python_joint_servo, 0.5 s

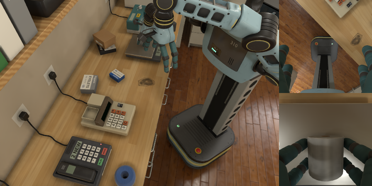R joints 92 132 -102 136 -110 74 -38, 252 -501 80, 19 -18 -97, -70 -71 -1, 50, tips 18 -33 131, 19 33 131, -19 32 131, -19 -31 131. L joints 142 -9 -130 44 -24 103 -49, 475 -16 416, 0 0 -100, 0 -100 0, 112, tips 19 66 131, 19 -66 131, -19 -66 131, -19 66 131. Torso joints 656. Camera 831 438 920, -32 -54 -78, -86 51 0
right.servo_j([1.600, 2.308, -1.783, 2.382, -1.928, 1.283, -0.666])
right.gripper.move(0.050)
right.move_thumb(0.018, -0.033, 0.131)
right.move_index(0.019, 0.033, 0.131)
right.move_middle(-0.019, 0.032, 0.131)
right.move_ring(-0.019, -0.031, 0.131)
left.servo_j([2.479, -0.165, -2.261, 0.759, -0.413, 1.798, -0.848])
left.gripper.move(0.112)
left.move_thumb(0.019, 0.066, 0.131)
left.move_index(0.019, -0.066, 0.131)
left.move_middle(-0.019, -0.066, 0.131)
left.move_ring(-0.019, 0.066, 0.131)
torso.move(0.656)

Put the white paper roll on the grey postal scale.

right.servo_j([1.592, 2.308, -1.810, 2.378, -1.954, 1.259, -0.659])
right.gripper.move(0.052)
right.move_thumb(0.018, -0.035, 0.131)
right.move_index(0.019, 0.036, 0.131)
right.move_middle(-0.019, 0.034, 0.131)
right.move_ring(-0.019, -0.033, 0.131)
left.servo_j([2.480, -0.164, -2.261, 0.762, -0.413, 1.797, -0.847])
